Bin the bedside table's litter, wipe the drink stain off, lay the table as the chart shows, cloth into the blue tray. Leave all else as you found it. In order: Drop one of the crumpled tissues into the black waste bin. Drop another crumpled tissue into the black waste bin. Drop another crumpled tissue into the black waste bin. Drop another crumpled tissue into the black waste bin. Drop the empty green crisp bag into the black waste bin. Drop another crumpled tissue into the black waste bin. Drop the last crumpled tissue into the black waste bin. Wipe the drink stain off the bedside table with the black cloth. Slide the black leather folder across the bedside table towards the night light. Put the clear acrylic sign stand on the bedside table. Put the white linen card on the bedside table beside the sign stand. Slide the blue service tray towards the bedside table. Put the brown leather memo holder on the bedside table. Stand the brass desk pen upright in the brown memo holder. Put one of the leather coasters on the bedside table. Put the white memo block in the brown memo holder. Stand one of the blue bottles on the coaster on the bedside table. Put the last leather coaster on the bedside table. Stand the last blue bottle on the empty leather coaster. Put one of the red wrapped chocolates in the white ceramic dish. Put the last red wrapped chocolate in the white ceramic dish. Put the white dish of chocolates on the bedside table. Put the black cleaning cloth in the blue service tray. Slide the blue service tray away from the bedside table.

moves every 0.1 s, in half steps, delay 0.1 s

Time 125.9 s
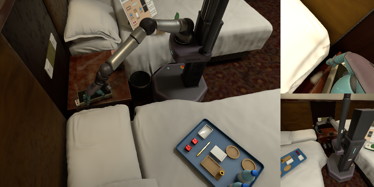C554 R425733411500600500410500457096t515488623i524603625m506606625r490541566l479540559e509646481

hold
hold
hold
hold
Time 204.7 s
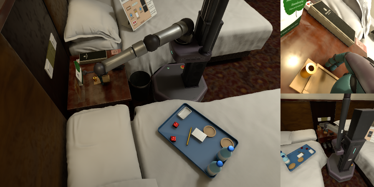C554 R426744467500600500479500598086t515495624i524596625m506596625r490542559l478541554e515665466

R502476502t500502500r500500504l501498504
R502464502r500500502
R502462500r500500502l501499503
R502468502r500500502
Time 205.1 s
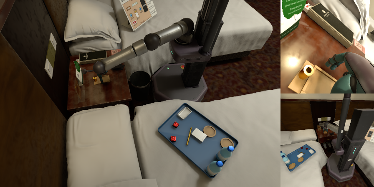C554 R426741467500600500479500598084t515497625i524596625m506597625r490541564l478539558e515663466

hold
Rr500499501
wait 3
Rt499498500i498502500m499491499
Rt500495500i496505500m499472490
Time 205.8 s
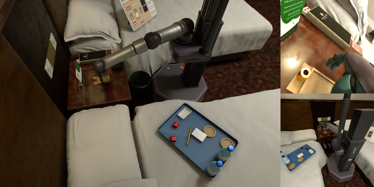C554 R426738467500600500479500598084t515497625i524596625m506597625r490540566l479539559e516661466

Rt500493499i493508499m499453469
Rt500493498i493506498m500459456
Rm501478465
Rt500497499m501494483
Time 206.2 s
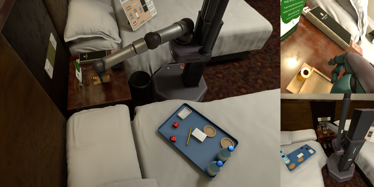C554 R426738467500600500479500598072t515490624i517604624m505550596r490540566l479539559e516661466

Ri500501500m501498493
Ri500501500m500499495
Rm500500496
hold
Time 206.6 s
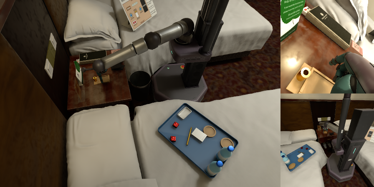C554 R426738467500600500479500598072t515487623i515606624m506543576r490540566l479539559e516661466

R502486500t500508502i500492502
R502460500t500513503i500488503m500500498r500501498l500500499
R512440492500492500500t500514501i500487501m501500500r500501500l500500501
R528438479500478500500t500511498i500488495m500500501r500500501l500500501
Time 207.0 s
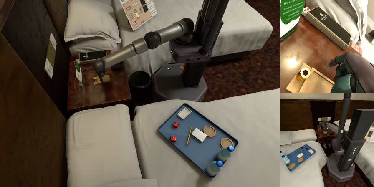C554 R426736467500600500479500598062t515494624i515599625m506544574r490540566l479539559e516660466

R546454464500464500500t500508494i500491492m500500501
R555472456502454500500t500509488i501488483
R560486452502452498500t501510484i501490486
R560492452502452498500t501511487i501490491
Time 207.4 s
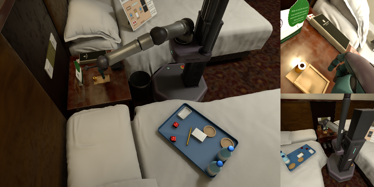C554 R431728462500600500463500593040t515508619i516582617m506544574r490540566l478539560e525648462

R560494450502452498500t501512493i501491498
R560492450502450500500t501510498i501489500
R560492450502450500500t501510500i500495500
R560492450500450500500t500506500i500498500
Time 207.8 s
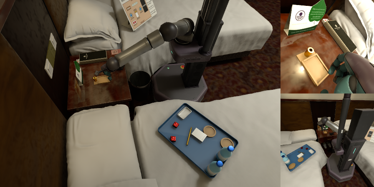C554 R440727455500600501442499581021t517521607i517571608m506544574r490540566l478539560e538639457

R560494450500452498500t499498499i500498499m500500499r500500499l501500499
R560494450502452498500t500497500i500498500m499500500l501500500
R560494452502452500500t500501500i500498500m500500501
R560494452502452500500t501503500m500500501
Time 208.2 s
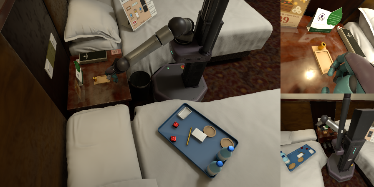C554 R449726446500600502421499562014t517526606i517566608m506544574r490540566l479539560e548631457

R560494452500452500500t500501499i500498499
R560494450500450500500t501503498i501495498m500500498r500500499l500500499
R560494450502450500500t500501500i500499500m500500499r500500501l500500499
R560494452502450500500t500504499i500497499m500500498r500500499l500500499
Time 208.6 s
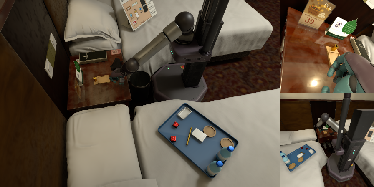C554 R460725437499600503406498534011t517528606i518564607m506543574r490540566l479539560e556625458

R560494452502452500500t500500501i500502501m500500501r500500501l500500501
R560494452500452500500
R560496452502452500500
R560496450500452500500
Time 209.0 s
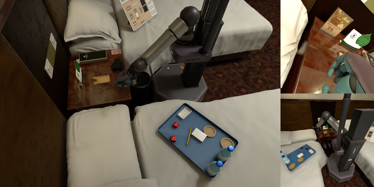C554 R470725429498600504400498506009t517530606i518564607m506543574r490540566l479539560e562620461

R560496452502452500500
R560496452500450500500
R560496452502450500500
R560496454500450500500
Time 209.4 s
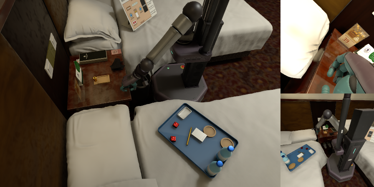C554 R480724421497600504402498478010t517529606i518564608m506543574r490540566l478539560e565616464

R558496452500452500500
R558498454500452500500
R558498452502452500500
R560498452502452502500
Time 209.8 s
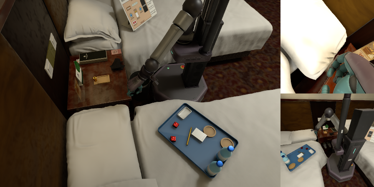C554 R489724413495600504412498452010t517529606i518564608m506543574r490540566l478539560e564612468

R560498454500450502500
R560498452500450502500
R558498454500452500500
R558500452500452500500
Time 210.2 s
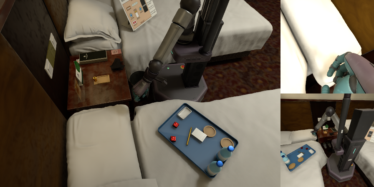C554 R499724405493600503429497429010t517529606i518564608m506543574r490540566l478539560e561610471

R558502452500452500500
R560504452500450502500
R560506452500450502500
R560506452500450502500
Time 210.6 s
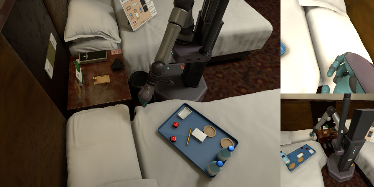C554 R509725396492600502452498412010t517529606i518564608m506543574r490540566l478539560e553610475

R560506452500452500500
R560506452500452500500
R560508452498452500500
R560510452498450500500
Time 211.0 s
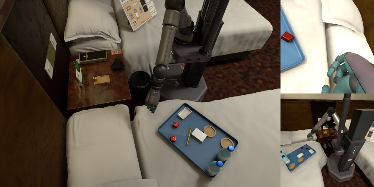C554 R519726388491600500478498402010t517529606i518564608m506543574r490540566l478539560e542613477

R560512452498450502500
R560512452498452502500
R560514450498452502500
R560514450498452500500
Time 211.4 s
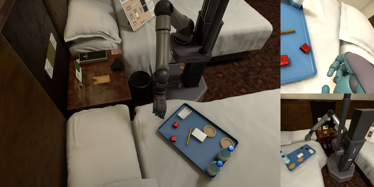C554 R528728380491599497507497400010t517529606i518564608m506543574r490540566l478539560e529622478

R560516450498450500500
R560518452498452502500
R560520452498452502500
R560520450498452502500
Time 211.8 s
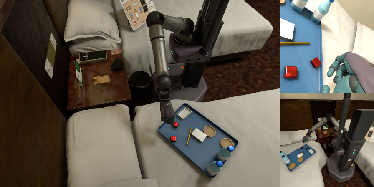C554 R538731371492599494534497406010t517529606i518564608m506543574r490540566l478539560e518636476

R562522451498450502500
R562522451498450502500
R555520460500458500500
R534512474500474500500
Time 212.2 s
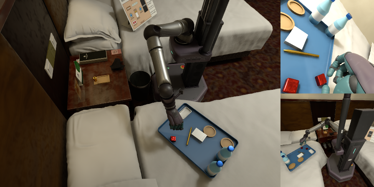C554 R548735363493599491559497419010t517529606i518564608m506543574r490540566l478539560e516653469

hold
hold
hold
hold
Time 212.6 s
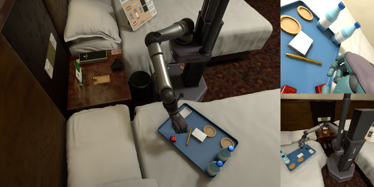C554 R552737359494599490568497427010t517529606i518564608m506543574r490540566l478539560e517659465

hold
R523506486498484502500
R543512467498468502500
R560520454498454502500
R560522450498452502500
R560524452498452502500
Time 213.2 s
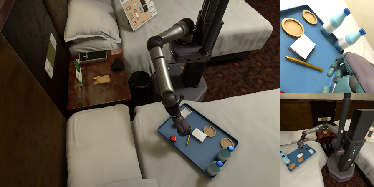C554 R558738355495599488577497437010t517529606i518564608m506543574r490540566l478539560e521666460

R555526456498456502500
R543536467498466502500
R526544481498480502500
R511534494500490500500
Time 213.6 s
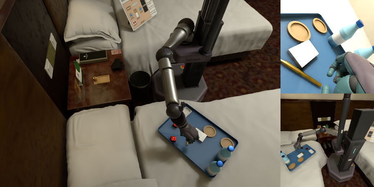C554 R567743347497599486591497459010t517529606i518564608m506543574r490540566l478539560e536677449

R504520499
hold
hold
R502498502
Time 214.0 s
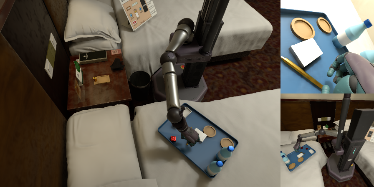C554 R568748346498599486593497463010t517529606i518564608m506543574r490540566l478539560e540681447

hold
R502506502
R504522501498502502500
R506536501
R506540501
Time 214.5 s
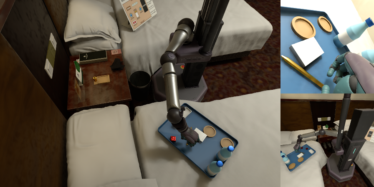C554 R569750346498599486593497462010t517529606i518564608m506543574r490540566l478539560e540681447

R502532502
R502518502
hold
R502498502500500500500
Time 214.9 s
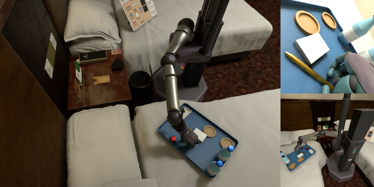C554 R569755346497599486592497462010t517529606i518564608m506543574r490540566l478539560e541685447

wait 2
R500498502
hold
R500502502
R502506502
R502508502
R502510502
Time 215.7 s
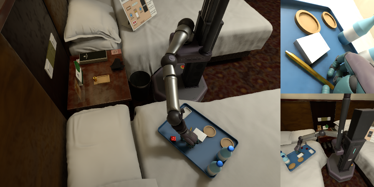C554 R569756346498599486592497462010t517529606i518564608m506543574r490540566l478539560e542685447

R502510502
R502510502
R502498502
Ri499501501
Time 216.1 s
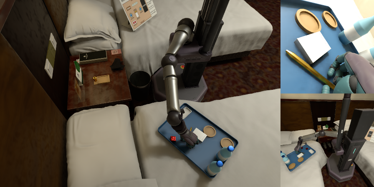C554 R569757346498599485592497462010t517529606i518564607m506543574r490540566l478539560e542686446

hold
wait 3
Rt500505500i500496501
hold
R500500502i501495500
